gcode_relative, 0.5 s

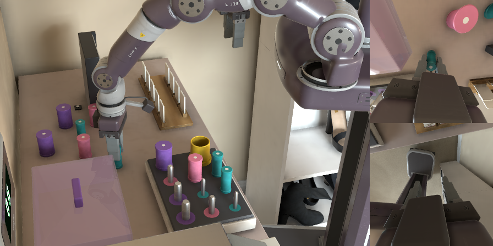R 259 -115 1021, -1 0 -100, 34 -94 0, 56. L 550 168 828, -1 1 -100, -5 -100 -1, 25. Base. Camera 311 1203 1616, 5 -83 -56, -100 -6 0

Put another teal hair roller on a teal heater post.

T2 G91 G1 X-0.7 Y1.0 Z20.1 A0.0 B0.1 C0.0 S15.2
